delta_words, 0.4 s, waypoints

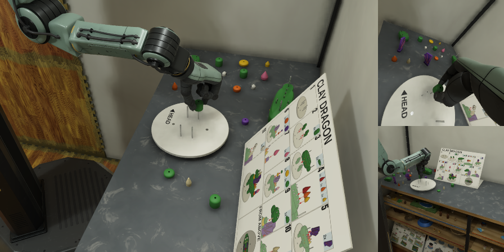R 24 627 749, 0 100 0, 81 0 59, 10, tips 20 36 149, 21 77 150, 8 54 76, -14 52 68. Base. Camera 715, 0 69 72, 100 1 0

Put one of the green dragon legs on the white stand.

R down 17 near 1 close 10t502515496i502486496m500500500r500500500 B500500500
